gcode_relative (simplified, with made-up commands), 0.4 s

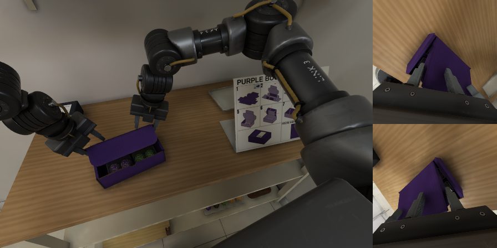R 554 -64 154, 19 26 -95, -33 -89 -31, 51. L 538 109 154, 23 -23 -95, 48 -82 32, 50. Base. Head -24 46. Camera 123 -33 585, 64 -28 -72, -40 -91 0

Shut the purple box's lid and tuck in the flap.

T1 G91 G1 X-8.3 Y-9.0 Z-11.6 A0.8 B-2.0 C0.7 S50.3
T2 G91 G1 X-9.1 Y7.8 Z-11.7 A-0.1 B-1.9 C-0.5 S49.8
